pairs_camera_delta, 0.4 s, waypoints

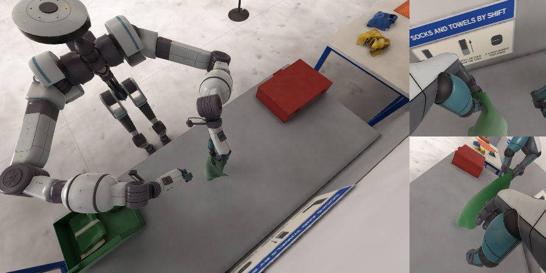R -128 215 932, 13 36 93, 87 -49 7, 59, tips 21 18 153, 30 97 155, 6 97 155. L 45 97 882, -16 59 79, -67 -65 35, 0, tips 19 -47 154, 30 -63 155, 6 -61 154. Base. Camera 1988, -7 -42 -90

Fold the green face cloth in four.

R: position x=-19 y=+18 z=+4 rotation rx=+3.6 ry=+4.2 rz=+13.3 grip=+1 thumb thumb_x=+0 thumb_y=+1 thumb_z=+0 index index_x=+0 index_y=+0 index_z=+0 middle middle_x=+0 middle_y=+0 middle_z=+0 | L: position x=-5 y=+1 z=-22 rotation rx=+4.6 ry=+0.1 rz=-5.1 thumb thumb_x=+6 thumb_y=-35 thumb_z=-15 index index_x=-1 index_y=+24 index_z=-11 middle middle_x=+1 middle_y=+9 middle_z=-5 | base forward=+0 left=+0 turn_left=+0.0
